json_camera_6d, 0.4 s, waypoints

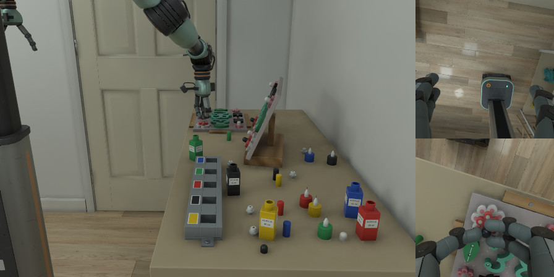R -15 -74 1348, 3 96 26, -31 -24 92, 3, tips 0 -12 129, 12 8 130, -12 8 130. L -781 -369 1460, 0 94 33, 100 -2 6, 126, tips 0 75 145, 12 -74 147, -12 -74 147. Base. Camera 420, 0 -94 -33
{"right": {"position": [-0.015, -0.074, 1.348], "rotation": [-0.950, 0.111, -0.292, -0.311, -0.242, 0.919], "gripper": 0.003, "thumb": [0.000, -0.012, 0.129], "index": [0.012, 0.008, 0.130], "middle": [-0.012, 0.008, 0.130]}, "left": {"position": [-0.781, -0.369, 1.460], "rotation": [-0.060, -0.329, 0.942, 0.998, -0.023, 0.056], "gripper": 0.126, "thumb": [0.000, 0.075, 0.145], "index": [0.012, -0.074, 0.147], "middle": [-0.012, -0.074, 0.147]}, "base": [0.000, 0.000, 0.000]}

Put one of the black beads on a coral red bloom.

{"right": {"position": [-0.016, -0.072, 1.350], "rotation": [-0.950, 0.104, -0.294, -0.312, -0.305, 0.900], "gripper": 0.000, "thumb": [0.000, -0.008, 0.127], "index": [0.012, 0.006, 0.129], "middle": [-0.012, 0.006, 0.129]}, "left": {"position": [-0.781, -0.369, 1.459], "rotation": [-0.061, -0.329, 0.942, 0.998, -0.023, 0.056], "gripper": 0.126, "thumb": [0.000, 0.075, 0.145], "index": [0.012, -0.074, 0.147], "middle": [-0.012, -0.074, 0.147]}, "base": [0.000, 0.000, 0.000]}
